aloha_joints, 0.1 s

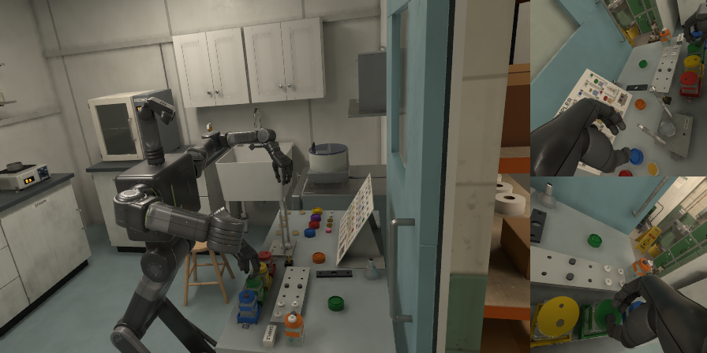R joints 82 12 -112 126 49 -108 148, 305 -43 120, 1 0 -100, 87 -50 0, 22, tips 15 28 125, 24 65 126, 6 65 126, -10 41 59, -22 40 54. L joints 69 99 -63 113 112 -62 -29, 351 416 303, 0 0 -100, -77 64 0, 27, tips 15 -26 125, 24 -67 125, 6 -68 125, -10 -40 66, -21 -39 60. Torso joints 370. Base. Camera 704 -1139 867, -25 91 -32, 97 23 -10
[1.211, 1.723, -1.096, 1.964, 1.961, -1.077, -0.500, 0.28, 0.015, -0.026, 0.125, 0.024, -0.067, 0.125, 0.006, -0.068, 0.125, -0.010, -0.040, 0.066, -0.021, -0.039, 0.060, 1.423, 0.204, -1.962, 2.202, 0.852, -1.882, 2.586, 0.23, 0.015, 0.028, 0.125, 0.024, 0.065, 0.126, 0.006, 0.065, 0.126, -0.010, 0.041, 0.059, -0.022, 0.040, 0.054, 0.370, 0.000, 0.000, 0.000]

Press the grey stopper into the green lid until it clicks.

[1.211, 1.723, -1.096, 1.964, 1.961, -1.077, -0.500, 0.28, 0.015, -0.026, 0.125, 0.024, -0.067, 0.125, 0.006, -0.068, 0.125, -0.010, -0.040, 0.066, -0.021, -0.039, 0.060, 1.452, 0.239, -1.980, 2.189, 0.847, -1.832, 2.552, 0.24, 0.015, 0.028, 0.125, 0.024, 0.066, 0.126, 0.006, 0.066, 0.126, -0.010, 0.041, 0.063, -0.021, 0.040, 0.056, 0.370, 0.000, 0.000, 0.000]
